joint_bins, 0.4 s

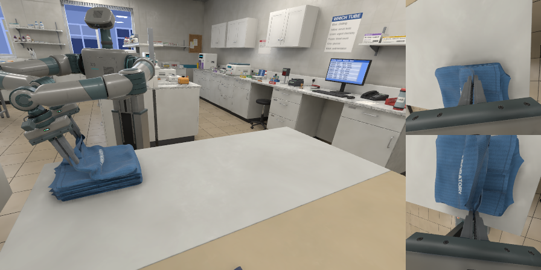R joints 85 15 -93 103 -84 72 -129, 489 85 159, -19 26 -95, 55 -77 -32, 5. L joints 87 24 -93 72 -94 103 84, 680 221 159, -18 26 -95, 55 -77 -32, 5. Torso joints 749. Base. Camera 1234 805 555, -91 -15 -38, -18 98 4

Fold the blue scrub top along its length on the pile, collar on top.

120 138 132 123 134 124 110 9 127 111 120 102 130 131 119 9 126 128 128 128
